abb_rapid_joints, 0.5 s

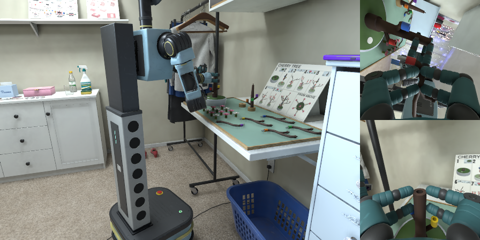R joints 16 6 -53 104 119 59 -21, 554 4 1010, 100 0 0, 0 -100 -1, 19, tips 19 -18 108, 19 17 108, -19 19 109, -19 -19 109. L joints 66 31 -78 49 -17 94 -86, 507 86 1019, -37 -93 0, 29 -12 95, 0, tips 19 8 107, 19 -9 107, -19 -9 107, -19 9 107. Torso joints 710. Base. Camera -526 -1061 1168, 56 78 -29, 80 -59 -3
T_ROB_R: MoveAbsJ [16.2,5.8,-53.2,104.1,118.6,59.3,-21.2], vmax, fine, tool0;
T_ROB_R: g_MoveTo 18.5;
T_ROB_R: Set_thumb [18.5,-17.6,107.7];
T_ROB_R: Set_index [18.6,17.1,108.2];
T_ROB_R: Set_middle [-18.6,18.5,108.8];
T_ROB_R: Set_ring [-18.6,-18.6,108.7];
T_ROB_L: MoveAbsJ [65.9,31.1,-77.9,49.4,-16.5,93.8,-85.5], vmax, fine, tool0;
T_ROB_L: g_MoveTo 0.3;
T_ROB_L: Set_thumb [18.6,7.8,106.7];
T_ROB_L: Set_index [18.6,-8.7,106.8];
T_ROB_L: Set_middle [-18.6,-8.6,106.6];
T_ROB_L: Set_ring [-18.6,8.5,106.8];
Set_torso [709.9];
Set_base [0.0,0.0,0.0];

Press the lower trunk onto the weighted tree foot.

T_ROB_R: MoveAbsJ [16.3,5.6,-53.0,104.0,119.3,59.4,-21.7], vmax, fine, tool0;
T_ROB_R: g_MoveTo 33.4;
T_ROB_R: Set_thumb [18.5,-25.1,108.8];
T_ROB_R: Set_index [18.6,24.8,109.2];
T_ROB_R: Set_middle [-18.6,25.0,108.8];
T_ROB_R: Set_ring [-18.6,-25.1,108.8];
T_ROB_L: MoveAbsJ [65.9,30.7,-77.9,48.6,-16.6,94.2,-85.6], vmax, fine, tool0;
T_ROB_L: g_MoveTo 0.0;
T_ROB_L: Set_thumb [18.6,-1.2,101.7];
T_ROB_L: Set_index [18.6,8.1,90.6];
T_ROB_L: Set_middle [-18.6,7.4,92.3];
T_ROB_L: Set_ring [-18.6,-8.5,88.8];
Set_base [0.0,-0.1,0.0];
